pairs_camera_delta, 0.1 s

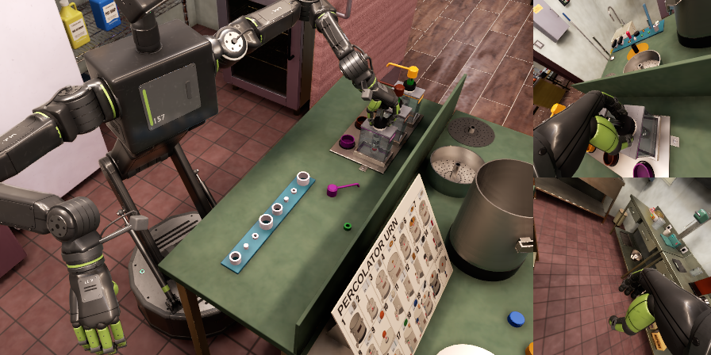R -273 273 848, 1 69 72, 31 69 -66, 50, tips 15 14 124, 21 79 125, 4 80 125, -12 80 122, -27 82 109. L 348 -172 1419, 1 68 73, -100 6 -4, 33, tips 15 -23 124, 23 -70 125, 6 -71 125, -10 -40 60, -21 -41 54. Base. Camera 1066, -1 -69 -73

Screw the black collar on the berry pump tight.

R: position x=-1 y=-1 z=+0 grip=+1 thumb thumb_x=+0 thumb_y=+1 thumb_z=+0 index index_x=+0 index_y=+0 index_z=+0 middle middle_x=+0 middle_y=+0 middle_z=+0 ring ring_x=+0 ring_y=+1 ring_z=+0 little little_x=+0 little_y=+0 little_z=+0 | L: position x=+0 y=+0 z=+0 rotation rx=+0.2 ry=+15.4 rz=+16.4 grip=-15 thumb thumb_x=+2 thumb_y=-26 thumb_z=-8 index index_x=-2 index_y=+13 index_z=-3 middle middle_x=+0 middle_y=+13 middle_z=-4 ring ring_x=+0 ring_y=-1 ring_z=-2 little little_x=+0 little_y=+0 little_z=-2 | base forward=+0 left=+0 turn_left=+0.0
